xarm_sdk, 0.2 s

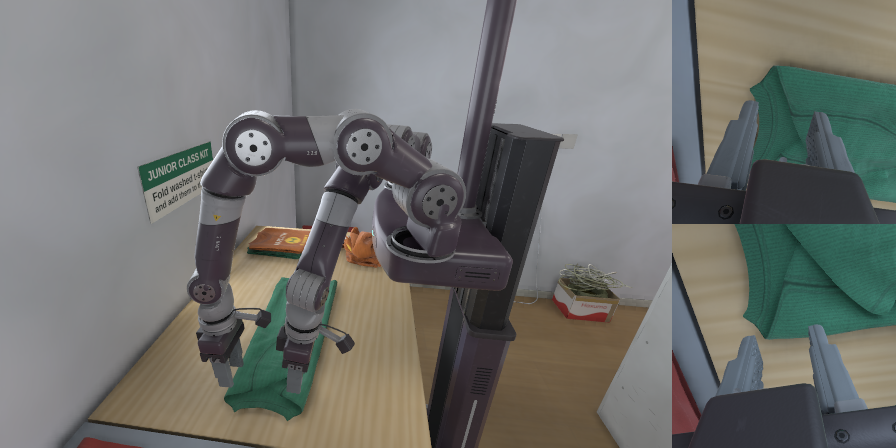R 290 286 80, 12 -1 -99, 0 -100 1, 39. L 431 291 81, -7 -1 -100, -1 -100 1, 41. Base. Camera 159 764 647, 11 -91 -40, -99 -12 2
right.set_servo_cartesian([290.3, 286.1, 80.0, 179.6, -7.0, 0.3])
right.set_gripper_position(354)
left.set_servo_cartesian([431.1, 290.9, 80.5, 179.6, 3.9, -0.7])
left.set_gripper_position(371)
base.move(0.0, 0.0, 0.0)

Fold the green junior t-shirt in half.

right.set_servo_cartesian([289.9, 286.4, 73.1, 179.6, -6.7, 0.3])
left.set_servo_cartesian([432.0, 290.2, 72.9, 179.6, 3.9, -0.5])
